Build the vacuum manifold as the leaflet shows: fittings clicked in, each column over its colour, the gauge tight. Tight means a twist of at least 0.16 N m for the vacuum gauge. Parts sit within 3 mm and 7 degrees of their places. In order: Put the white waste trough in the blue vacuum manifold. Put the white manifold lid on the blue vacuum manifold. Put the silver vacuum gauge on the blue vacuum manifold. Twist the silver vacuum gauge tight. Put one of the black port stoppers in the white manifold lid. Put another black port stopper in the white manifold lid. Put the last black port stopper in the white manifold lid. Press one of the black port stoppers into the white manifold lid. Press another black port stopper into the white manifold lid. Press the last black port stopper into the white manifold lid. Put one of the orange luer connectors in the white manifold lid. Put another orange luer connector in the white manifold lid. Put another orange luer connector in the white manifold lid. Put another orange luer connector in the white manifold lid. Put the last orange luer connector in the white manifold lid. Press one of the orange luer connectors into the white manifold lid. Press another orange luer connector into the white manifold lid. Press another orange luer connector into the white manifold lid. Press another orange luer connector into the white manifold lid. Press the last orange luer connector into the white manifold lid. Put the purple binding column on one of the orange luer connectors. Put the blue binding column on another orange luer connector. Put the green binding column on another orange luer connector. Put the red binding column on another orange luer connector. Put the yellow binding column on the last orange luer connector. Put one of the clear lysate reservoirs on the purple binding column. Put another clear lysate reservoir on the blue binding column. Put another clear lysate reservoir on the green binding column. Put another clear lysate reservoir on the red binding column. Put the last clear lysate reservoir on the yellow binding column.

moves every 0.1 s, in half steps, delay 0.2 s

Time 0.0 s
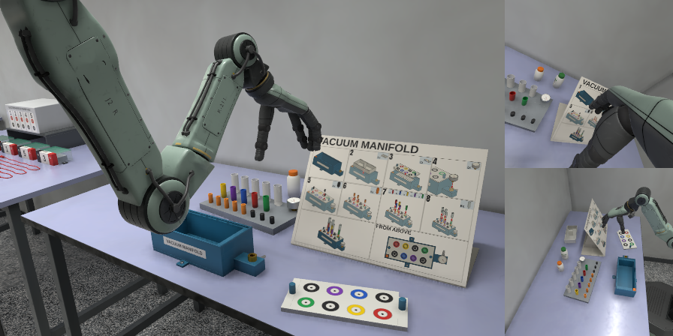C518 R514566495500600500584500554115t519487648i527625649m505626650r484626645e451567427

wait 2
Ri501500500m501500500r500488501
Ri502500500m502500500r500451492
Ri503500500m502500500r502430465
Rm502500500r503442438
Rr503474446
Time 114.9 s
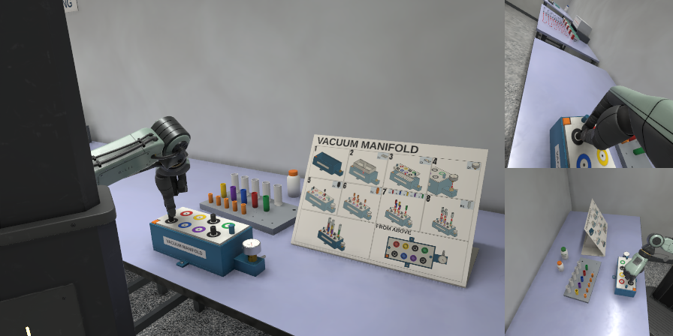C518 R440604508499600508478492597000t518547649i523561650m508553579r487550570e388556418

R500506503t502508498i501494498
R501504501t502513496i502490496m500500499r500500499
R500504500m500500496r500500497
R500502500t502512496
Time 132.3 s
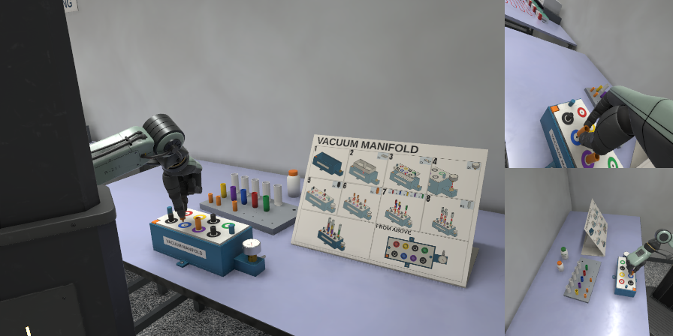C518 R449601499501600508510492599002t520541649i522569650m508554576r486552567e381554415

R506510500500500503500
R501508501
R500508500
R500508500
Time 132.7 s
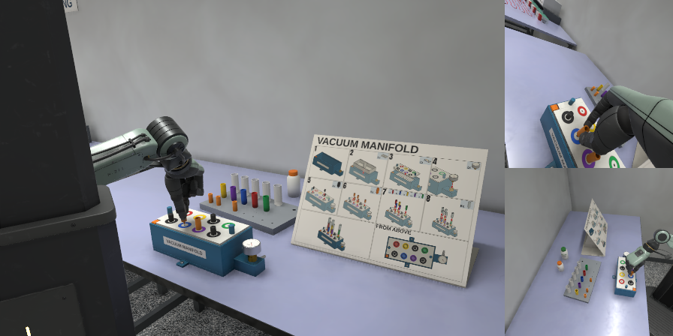C518 R450603499499600508510493599002t520541649i522569650m508554576r486552567e382555416

R500510500
R500510500
R500506500
R500502500
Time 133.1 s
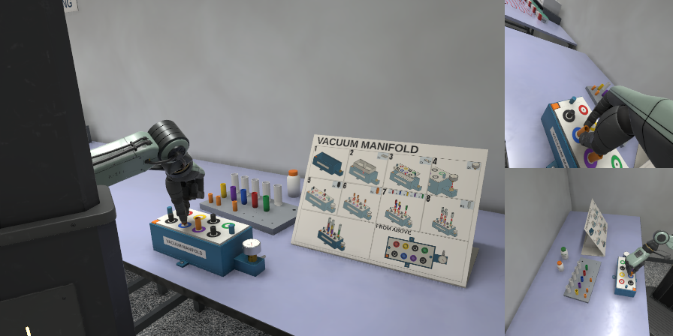C518 R450605499499600508510493599002t520541649i522569650m508554576r486552567e382555416

R500502500
hold
hold
R500502500t500504499i500497499
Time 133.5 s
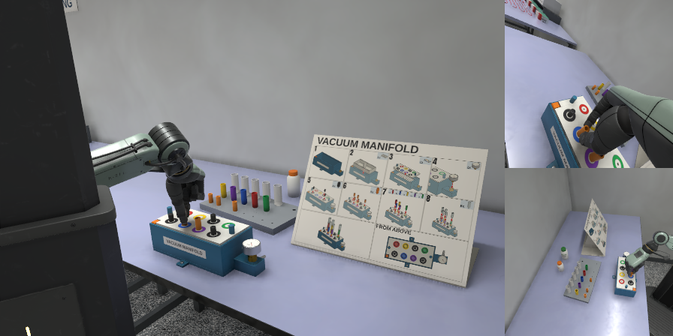C518 R450605499499600508510492599002t520541649i522569650m508554576r486552567e382555416

R500504500t500499500i500499500
R500502500i500501500
Rt500499500
R500498500t500499500i500501500
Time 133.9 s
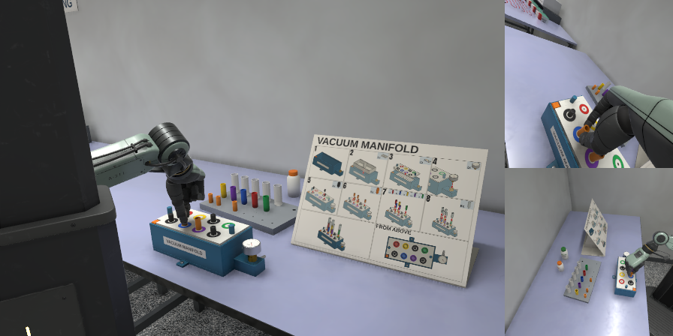C518 R450606499499600508510493599003t520540649i521570650m508554576r486552567e382555416

Rt500499500i500501500
R500498500t500495500i499505500m500500501r500500501
R500494500t500493500i499508500m500501504r500498506
R500480500t500495500m500500506r500499506
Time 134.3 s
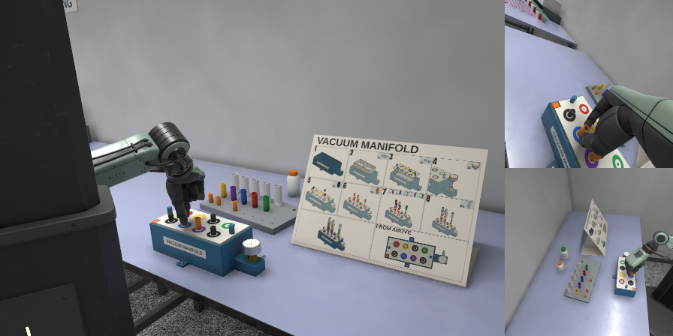C518 R450605499499600508510493599006t520538649i521572650m508554576r486552567e382555416

R500464503m500498509r500499506
R506446514r501499506
R515438531m499501504r501499505
R528452554m499500503r500499504
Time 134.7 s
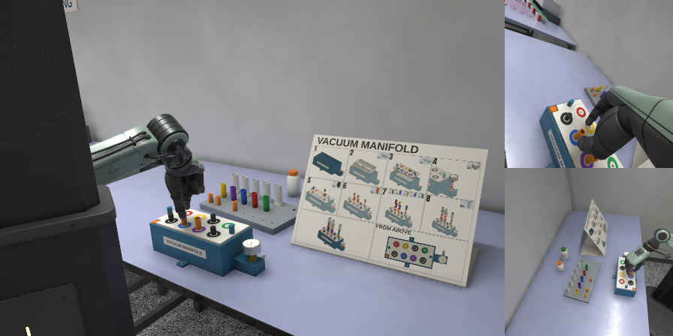C518 R451598501499600508510492599014t520533649i521579650m508552585r486550575e383555417

R539474578500502500500m500500503
R544492588m500500502
R545504589499502499500m500500502
R544512588500502497500r500500501
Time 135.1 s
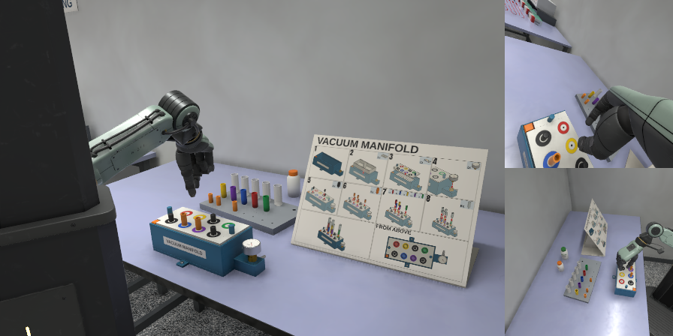C518 R458591516499600507511493599014t520533649i521579650m508552589r486549579e397556426

R544516588
R542520586501502499500
R542526586
R541532579503502497500
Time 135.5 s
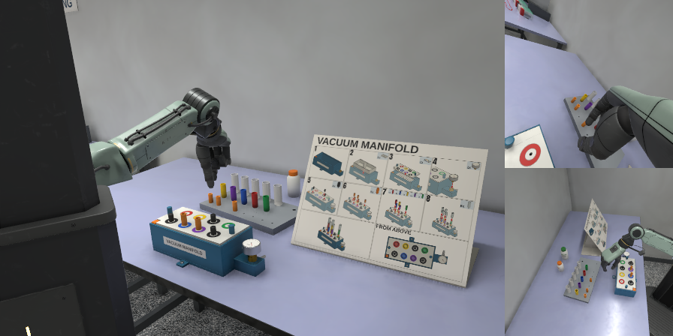C518 R468594535500600506512494599014t520533649i521579650m508552590r486549580e411554440

R536536570503504497500
R529540557
R521544545
R514544526
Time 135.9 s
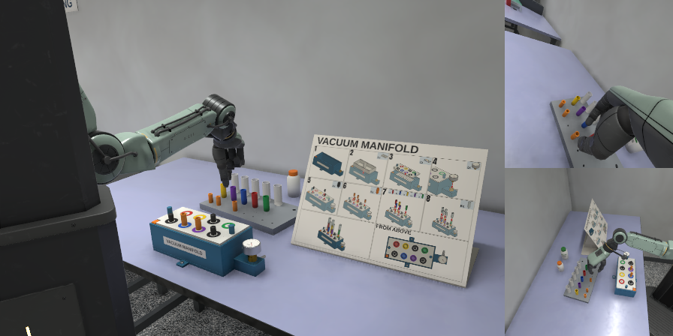C518 R476602551500600506514494599014t520533649i521579650m508552590r486549580e420550452

R507540513
R504530504
R503518500
R500510497
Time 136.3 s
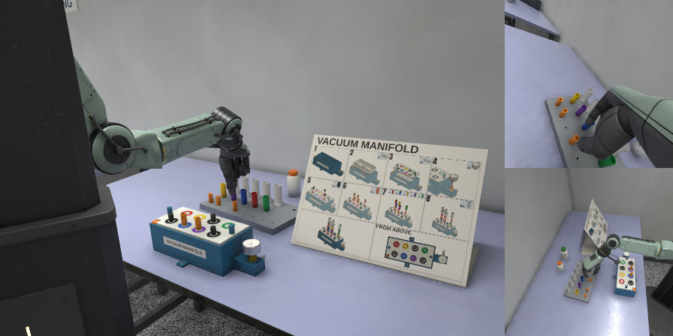C518 R478610556501600507514493599014t520533649i521579650m508552590r486549580e423548456

R499504499
hold
hold
R499516499
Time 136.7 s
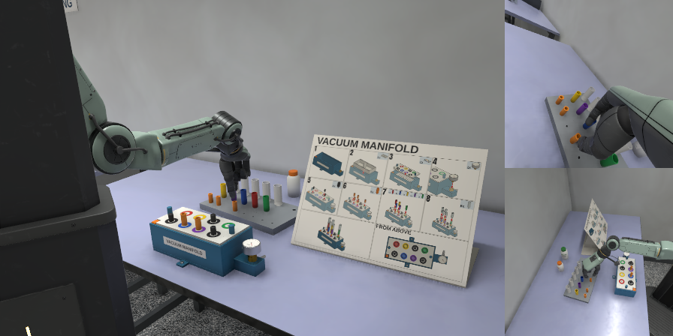C518 R478611556501600507514493599014t520533649i521579650m508552590r486549580e422548456

R499532499
R500538500
R500536500499500499500
R500528500
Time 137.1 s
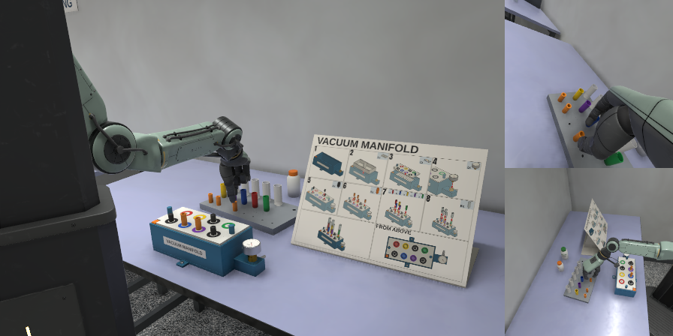C518 R478616555501600507514493599014t520533649i521579650m508552590r486549580e423548456

R500520500
hold
R499502499
hold
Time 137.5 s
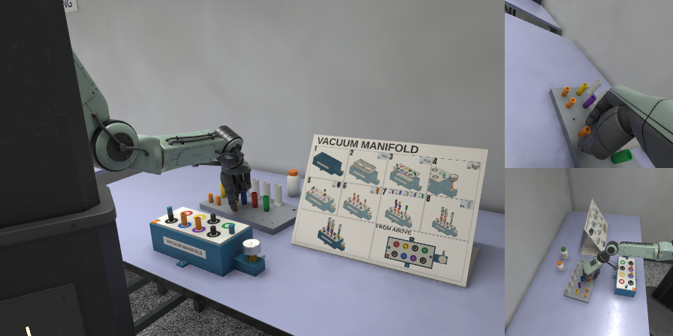C518 R478622555501600506514494599014t520533649i521579650m508552590r486549580e424547457

R500500500
Rt500502500i500497500
Rt500505500i501494500
Rt500505500
Rt500505500i501494500
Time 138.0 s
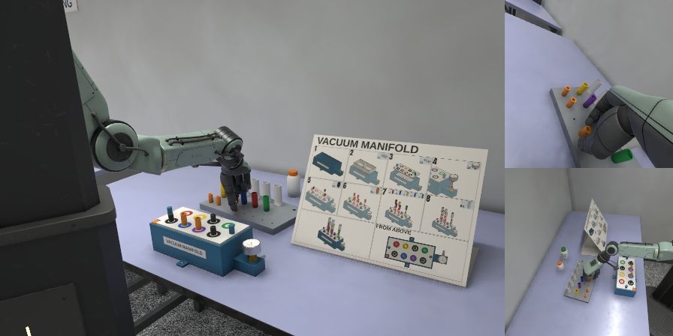C518 R478622555501600506514493599011t520535649i521577650m508552590r486549580e423547457

Rt500504500i500495500
Rt500504500i500496500
Rt500502499i500497499
Rt500508498i501491497m500500497r500500498
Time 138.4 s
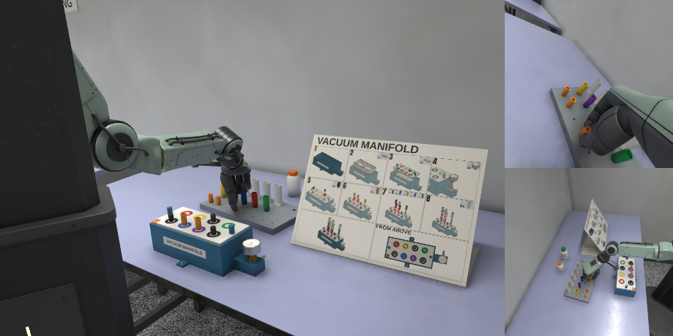C518 R478622555501600507514493599003t520540649i521571651m508552590r486549580e423547457

Rt501514496i502485495m500499496r500500496
Rt502516495i503484495
Rt502517495m500500496r500500496
Ri503484494m500500496r500500497
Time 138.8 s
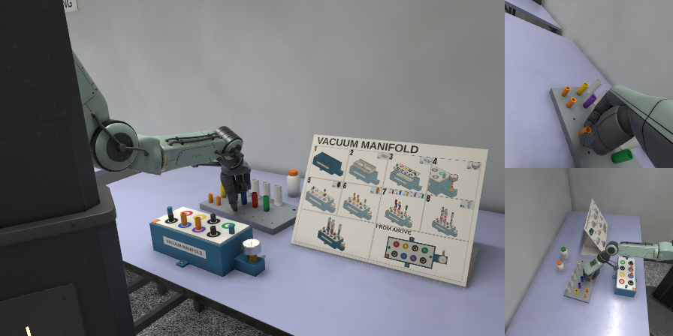C518 R478622555501600507514493599000t519541649i522569650m508552586r486549576e423547457

Rm500500496r500500497
Rm500500496r500501497
hold
R500496500t503516495i502485495m500500496r500501497
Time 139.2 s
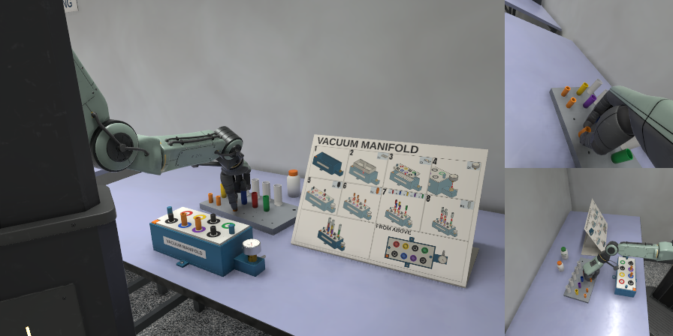C518 R478622555501600507514493599000t519541649i522569650m508552581r486549573e423547457

R500480500
R500462497500502500500t503515495m500501497r500501497
R499450475500506500500t503514496i502486495
R499444449500510500500t502512496i501488495m500502498r500501498
